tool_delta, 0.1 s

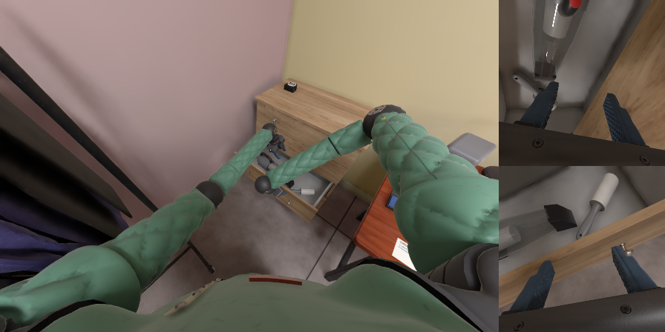R 176 823 513, 53 76 39, 56 4 -83, 73. L 204 773 738, 45 89 2, 58 -31 75, 58. Camera 1243, 0 77 63, 100 0 0

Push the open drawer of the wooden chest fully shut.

R458500514503505495500 L500500500
